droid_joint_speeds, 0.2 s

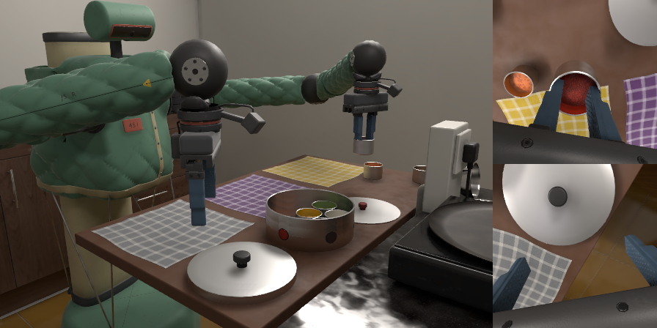R joints 95 62 -81 95 93 -103 3, 789 -471 913, 0 0 -100, 50 -87 0, 110. L joints 92 33 -77 88 91 -103 23, 859 122 917, 0 0 -100, -54 -84 0, 27. Torso joints 438. Base. Camera 1189 -958 1146, -53 81 -26, 84 54 -2

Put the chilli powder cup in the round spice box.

[0.00, 0.00, 0.00, 0.01, 0.00, 0.00, 0.01, 0.00, 0.00, -0.29, 0.02, -0.10, -0.03, -0.01, -0.08, 0.70, 0.000, 0.000, 0.000, 0.00]
